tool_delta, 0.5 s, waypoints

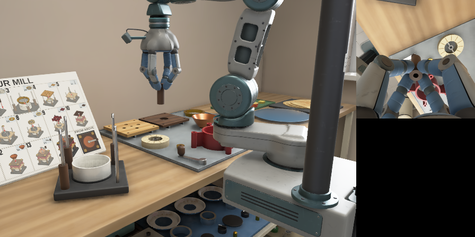R -53 147 961, 1 100 0, 41 -1 91, 15, tips 0 -16 157, 17 0 156, 0 18 158, -18 0 157. Base. Camera 397, 0 26 97, 100 0 0

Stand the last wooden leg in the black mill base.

R513305482500500500485t500508496i490500495m499487493r512500494
